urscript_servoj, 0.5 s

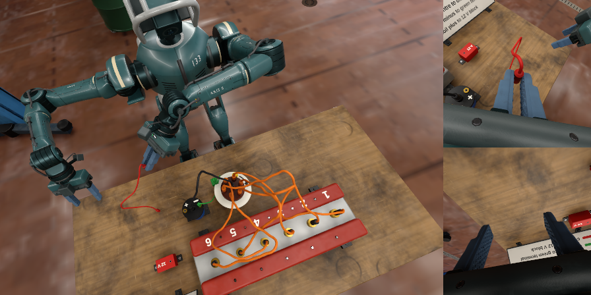R joints 82 98 -73 113 85 -74 -157, 410 -484 987, 43 -4 -90, 11 99 1, 70. L joints 119 6 -94 89 100 -42 25, 444 -201 1146, 32 -70 -64, -91 -41 -1, 10. Torso joints 346. Base. Camera 743 -35 1711, -42 9 -90, 35 93 -7
servoj([1.4366, 1.7046, -1.2758, 1.9779, 1.4857, -1.2919, -2.7354]) # right
rq_move(94) # right
servoj([2.0846, 0.0970, -1.6426, 1.5576, 1.7439, -0.7402, 0.4389]) # left
rq_move(231) # left
set_torso([0.346])
set_base([0.000, 0.000, 0.0000])

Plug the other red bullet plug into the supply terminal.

rq_move(254) # left
set_base([0.000, 0.000, -0.0002])
